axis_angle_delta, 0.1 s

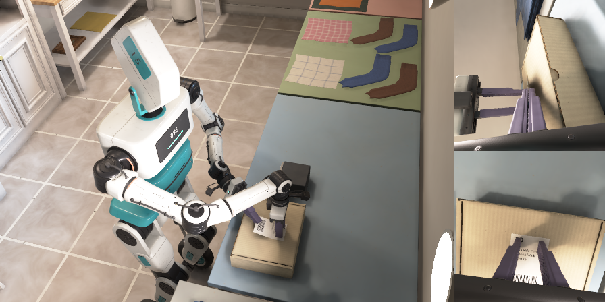R 533 10 79, 2 1 -100, 19 -98 0, 34. L 443 8 88, 85 -46 -24, -30 -5 -95, 0. Base. Camera 890 -931 1452, -36 62 -69, 89 44 -7

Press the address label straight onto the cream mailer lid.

right position: 0.0 0.0 -0.3; rotation: 0.99 -0.12 0.00 0.1
left position: 0.0 0.0 0.3; gripper: 1.4
base: 0.0 0.0 0.0
